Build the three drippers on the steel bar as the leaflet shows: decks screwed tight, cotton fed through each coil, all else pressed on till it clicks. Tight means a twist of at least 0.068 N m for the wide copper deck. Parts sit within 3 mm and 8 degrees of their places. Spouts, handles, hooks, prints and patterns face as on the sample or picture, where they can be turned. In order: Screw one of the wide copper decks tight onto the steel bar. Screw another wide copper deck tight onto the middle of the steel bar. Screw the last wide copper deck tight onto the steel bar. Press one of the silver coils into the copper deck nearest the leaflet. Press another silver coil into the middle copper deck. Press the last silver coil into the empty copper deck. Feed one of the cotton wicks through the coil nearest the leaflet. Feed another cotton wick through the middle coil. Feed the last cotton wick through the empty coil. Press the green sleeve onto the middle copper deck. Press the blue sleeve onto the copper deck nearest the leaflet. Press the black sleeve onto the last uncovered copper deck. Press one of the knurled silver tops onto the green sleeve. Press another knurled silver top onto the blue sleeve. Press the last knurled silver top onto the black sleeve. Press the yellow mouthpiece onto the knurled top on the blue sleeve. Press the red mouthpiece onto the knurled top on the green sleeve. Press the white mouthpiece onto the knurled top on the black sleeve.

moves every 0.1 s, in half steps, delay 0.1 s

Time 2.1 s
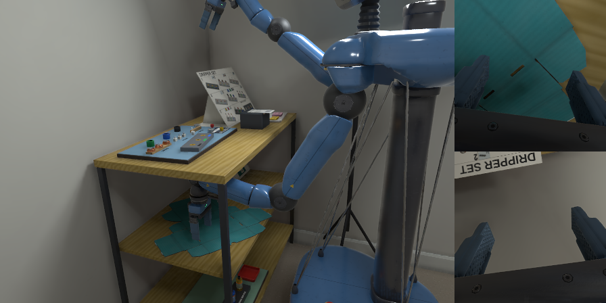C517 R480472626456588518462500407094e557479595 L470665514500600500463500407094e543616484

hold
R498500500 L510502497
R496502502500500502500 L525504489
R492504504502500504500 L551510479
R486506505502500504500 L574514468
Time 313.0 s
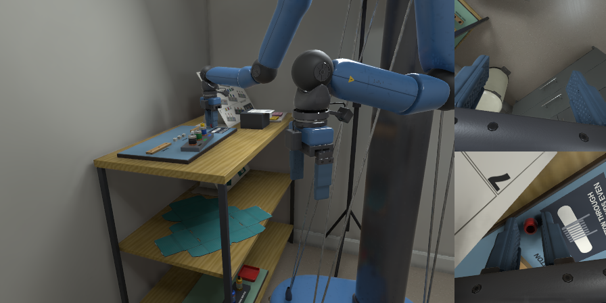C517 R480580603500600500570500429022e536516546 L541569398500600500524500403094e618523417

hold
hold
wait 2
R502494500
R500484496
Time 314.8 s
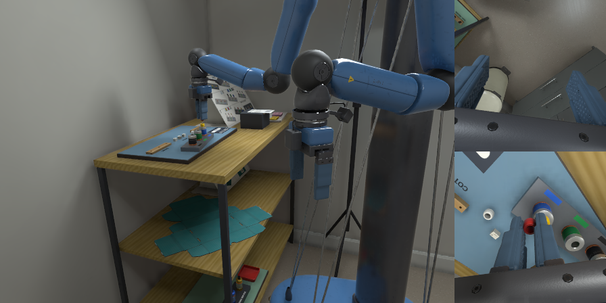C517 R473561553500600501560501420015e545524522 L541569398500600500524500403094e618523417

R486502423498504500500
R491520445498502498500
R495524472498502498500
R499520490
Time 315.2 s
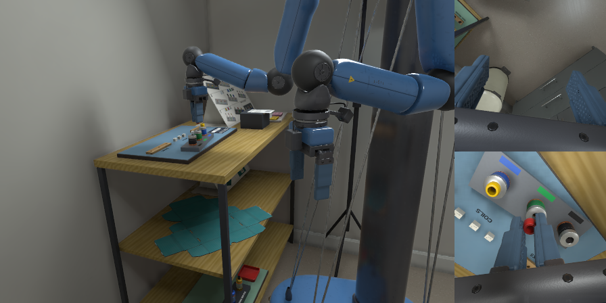C517 R471562537500600501558501419015e546525519 L541569398500600500524500403094e618523417

R498512498
R500506500
hold
hold
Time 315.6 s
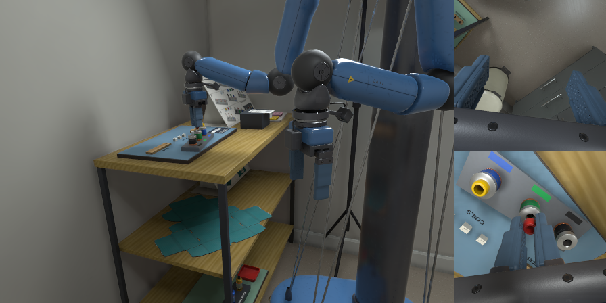C517 R471565537500600500558500418015e546525519 L541569398500600500524500403094e618523417

hold
R500504500
R500508500
R500508500
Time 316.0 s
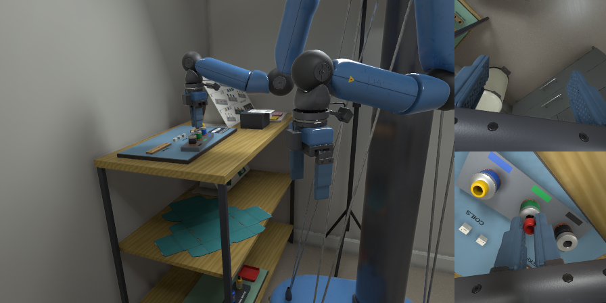C517 R471565537500600500558500418015e547525519 L541569398500600500524500403094e618523417

R500506500
R500508500
R500510500500502500500
R500512500500504500500
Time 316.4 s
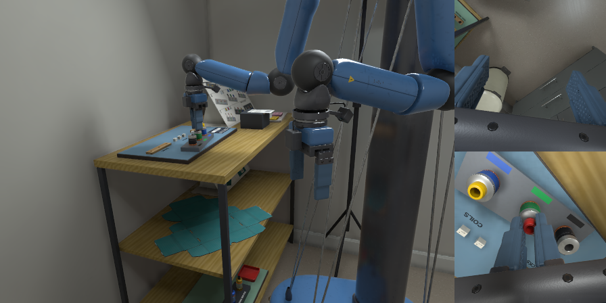C517 R471567537500600500558500418015e547525519 L541569398500600500524500403094e618523417

R500516500500504500500
R500516500500504500500
hold
R500518500
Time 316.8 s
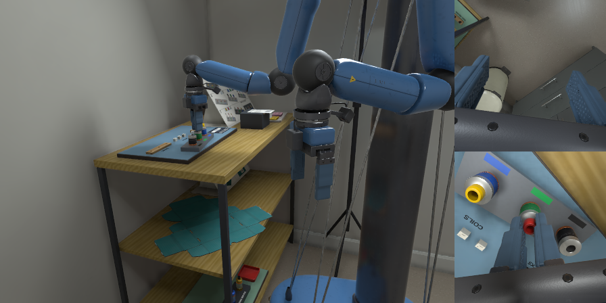C517 R471568537499600501555501417015e547525519 L542569398500600500524500403094e618523417

hold
hold
hold
R500510500
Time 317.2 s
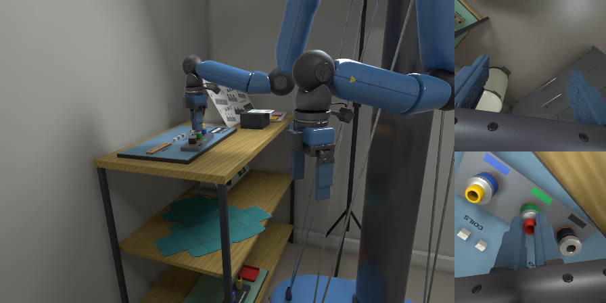C517 R471568537500600501555501417015e547525519 L542569398500600500524500403094e618523417

R500504500498500500510
R500502500498500500509
R500502500500500500500
hold
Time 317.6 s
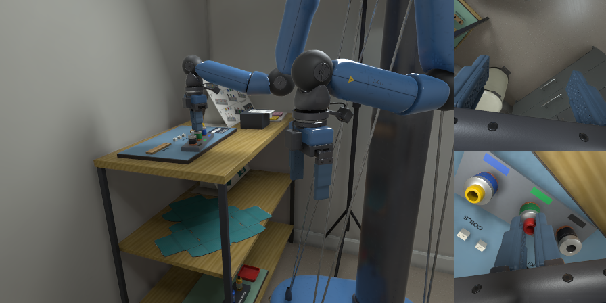C517 R471568537500600500555500417015e547525519 L541569398500600500524500403094e618523417

hold
hold
R500500500
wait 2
R500482500500500500503
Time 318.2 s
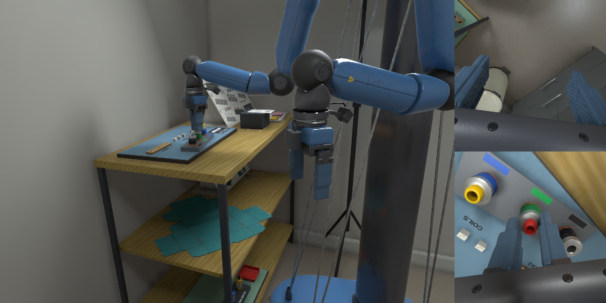C517 R470568537500600500555500417024e547525519 L541569398500600500524500403094e618523417

R500466504500504500500
R492470530500520500500
R485488559500540500500
R480508581500560500500
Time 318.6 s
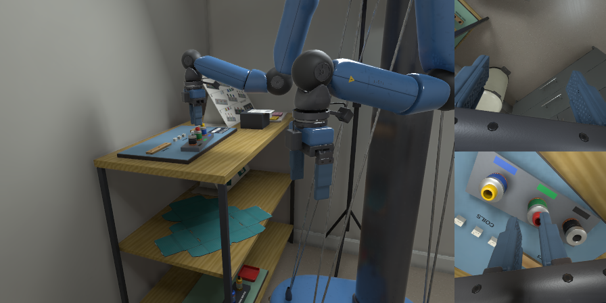C517 R469563543500600500541500409027e543524521 L541569398500600500524500403094e618523417

R477522593500576500500
R477530593500580500500
R479530589500576500500
R482526573500560500500
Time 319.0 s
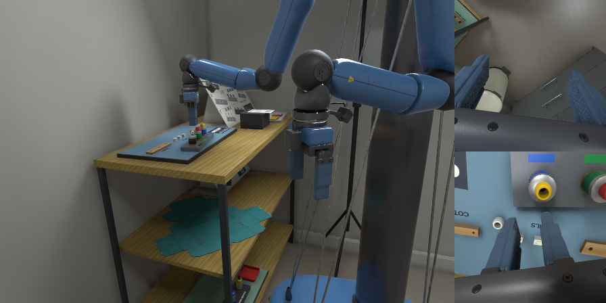C517 R464569563500600499485499401027e535520529 L541569398500600500524500403094e618523417

R487524555502542500500
R492520534502524500500
R495516516502512500500
R498508506502506502500
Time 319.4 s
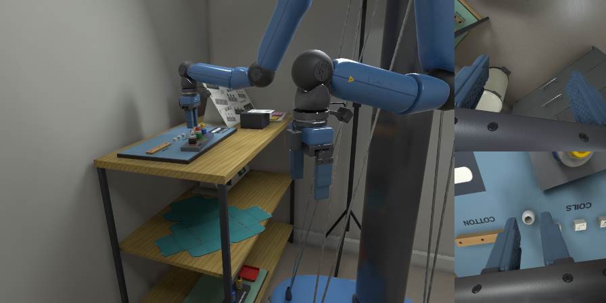C517 R461574572500600500463500407027e531518533 L541569398500600500524500403094e618523417

hold
R500500500500500500500
R500500500
hold
